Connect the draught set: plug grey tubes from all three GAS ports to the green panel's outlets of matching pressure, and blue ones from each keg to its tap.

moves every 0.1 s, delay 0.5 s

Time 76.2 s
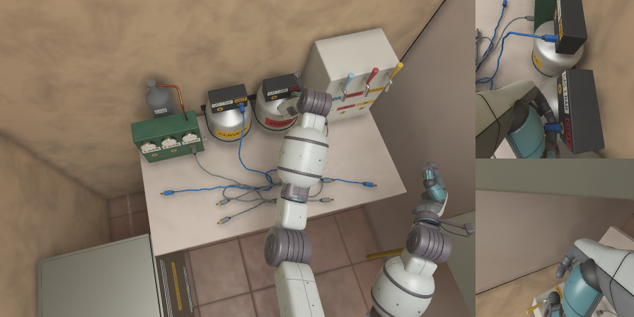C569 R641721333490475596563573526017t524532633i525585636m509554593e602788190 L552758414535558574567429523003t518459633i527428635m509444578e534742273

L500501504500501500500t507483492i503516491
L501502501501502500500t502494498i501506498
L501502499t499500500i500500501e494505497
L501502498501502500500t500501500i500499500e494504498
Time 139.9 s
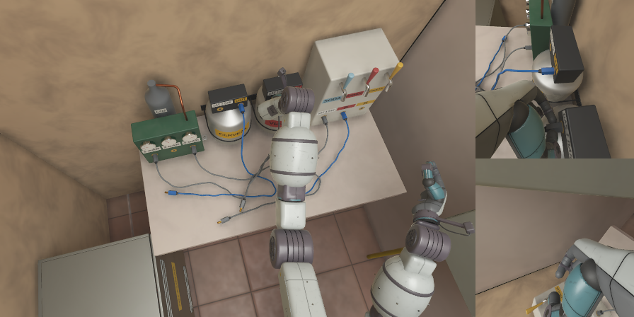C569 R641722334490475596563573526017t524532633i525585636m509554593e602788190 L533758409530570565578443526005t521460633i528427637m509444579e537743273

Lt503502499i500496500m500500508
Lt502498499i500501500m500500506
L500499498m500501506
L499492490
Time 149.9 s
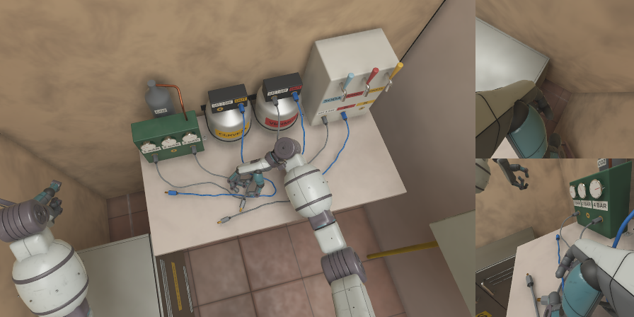C569 R503800330479569430405502531017t524532633i525585636m509554593e582768259 L358735314504558581536423553017t524468633i525416635m509446593e404746198

R499506491500499500500
R497513483500498500500
R496519481500498500500
R497520484500498500500
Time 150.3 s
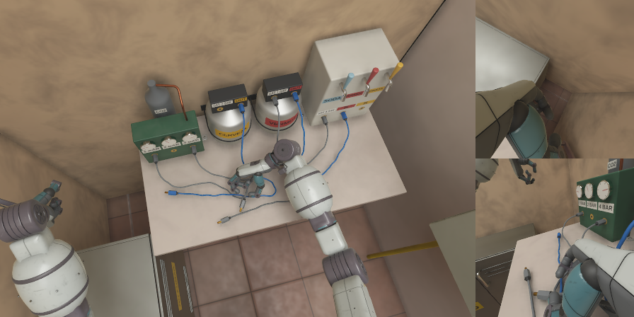C569 R504801330481573435404500528017t524532633i525585636m509554593e583768258 L358735314504558581536423553017t524468633i525416635m509446593e404746198

R498517491
R499514496
R499508500
R500507499
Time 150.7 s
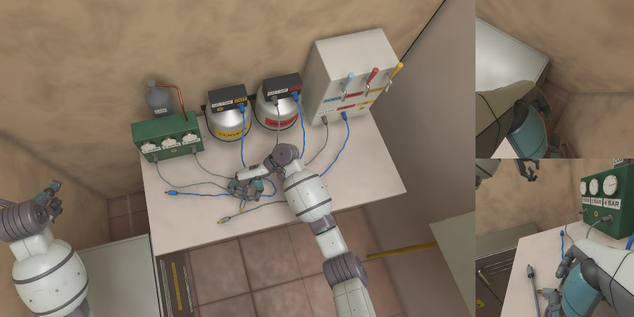C569 R503805326482573434404500527017t524532633i525585636m509554593e584770256 L358735314504558581536423553017t524468633i525416635m509446593e404746198

Rm500501501
hold
Rt500501500i501498499
Rt500505500i501494500
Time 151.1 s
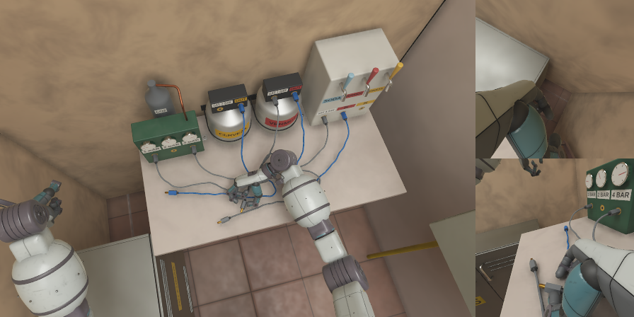C569 R502810323482574435403499525017t524532633i525585636m508554592e584773253 L358735314504558582536423553017t524468633i525416635m509446593e404746198

hold
Rt500499500i500495500
Ri500495500
Ri500495500
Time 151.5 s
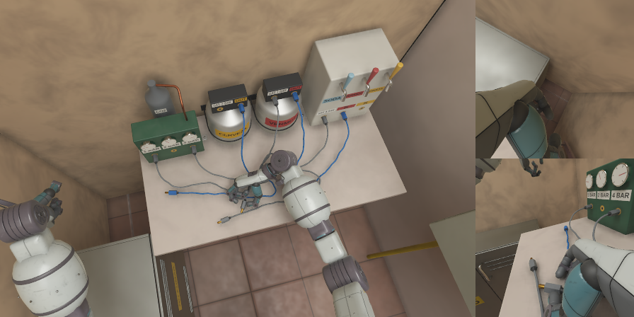C569 R502810323482574436403499525017t524532633i525585636m508554592e584773253 L358735314504558581536423553017t524468633i525416635m509446593e404746198

Ri501495500
Ri501495500
Ri501495500
Ri500495500
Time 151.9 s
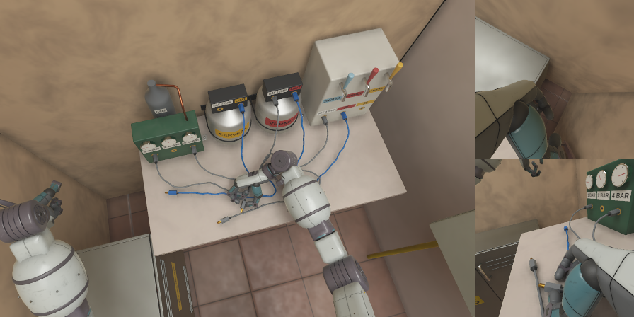C569 R502810323482574436403498526012t525534633i526579635m508554592e584773253 L358735314504558581536423553017t524468633i525416635m509446593e404746198

Ri500495500
Ri500495500
Ri501495499
Rt500504499i501497498m501500500
